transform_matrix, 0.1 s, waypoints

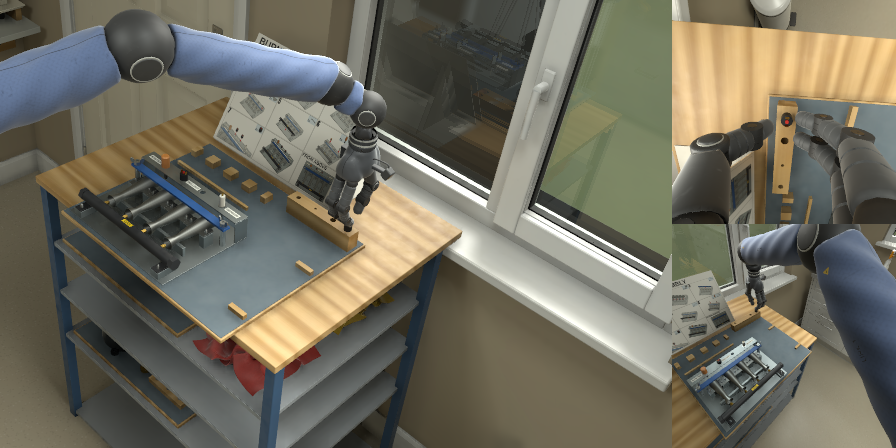R 358 -1192 1012, 0 0 -100, -68 73 0, 26, tips 0 -25 176, 15 24 178, -15 24 178. Base. Camera -1074 -880 2131, 77 -15 -62, -10 -99 12
matrix: -0.730 -0.683 0.001 0.358 -0.683 0.730 -0.003 -1.192 0.001 -0.003 -1.000 1.012; gripper: 0.026; thumb: 0.000 -0.025 0.176; index: 0.015 0.024 0.178; middle: -0.015 0.024 0.178
base: 0.000 0.000 0.000

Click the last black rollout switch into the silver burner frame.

matrix: -0.741 -0.671 0.001 0.358 -0.671 0.741 0.006 -1.192 -0.005 0.004 -1.000 0.997; gripper: 0.021; thumb: 0.000 -0.022 0.176; index: 0.015 0.021 0.178; middle: -0.015 0.021 0.178
